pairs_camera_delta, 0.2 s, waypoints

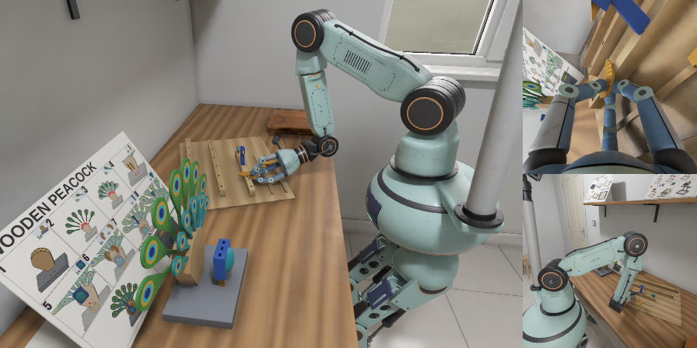R -19 6 1054, -91 42 -5, 31 75 58, 1, tips 0 -13 146, 5 3 145, -5 3 145. Base. Camera 595, 2 -85 -52

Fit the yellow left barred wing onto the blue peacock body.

position x=+1 y=-4 z=-2 rotation rx=+0.0 ry=+0.1 rz=-0.1 grip=+3 thumb thumb_x=+0 thumb_y=+15 thumb_z=-8 index index_x=-18 index_y=-11 index_z=-13 middle middle_x=+18 middle_y=-11 middle_z=-13
